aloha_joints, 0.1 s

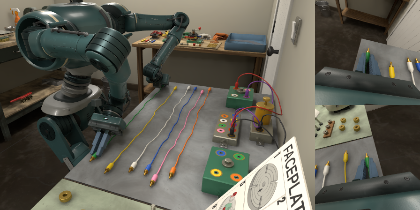R joints 97 19 -144 130 80 -96 22, 249 -293 15, 1 -80 -60, -100 -1 0, 11. L joints 91 38 -141 133 66 -107 16, 243 346 15, -1 81 -58, 100 1 0, 12. Torso joints 406. Base. Camera 657 -809 484, -33 84 -44, 93 36 0
[1.591, 0.656, -2.470, 2.318, 1.159, -1.863, 0.271, 0.11, 1.686, 0.335, -2.512, 2.270, 1.395, -1.680, 0.391, 0.10, 0.406, 0.000, 0.000, 0.000]

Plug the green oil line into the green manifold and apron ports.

[1.666, 0.721, -2.423, 2.348, 1.224, -1.849, 0.235, 0.00, 1.760, 0.409, -2.476, 2.299, 1.447, -1.663, 0.360, 0.00, 0.405, 0.000, 0.000, 0.000]
